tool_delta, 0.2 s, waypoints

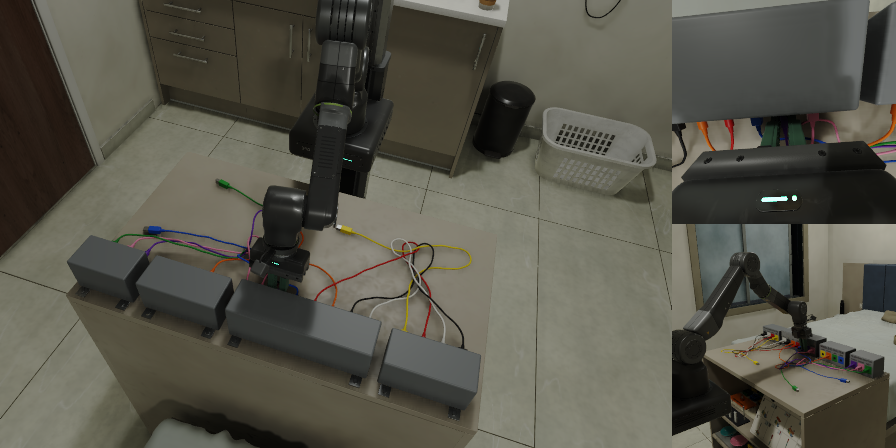R -61 846 570, -5 99 -16, -96 0 29, 11. Base. Camera 1739, 5 74 67, 100 -7 0

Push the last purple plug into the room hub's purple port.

R514500502500501500489 B500500500
